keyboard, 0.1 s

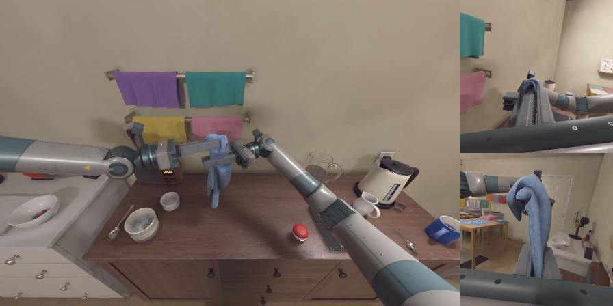R -86 344 432, -93 0 -38, -38 0 93, 14. L -48 254 415, 93 0 37, 36 -26 -90, 4. Base. Head 0 35. Camera 801, 0 58 82, 100 0 0

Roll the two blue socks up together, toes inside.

R> a1 f4 x4 L> x1
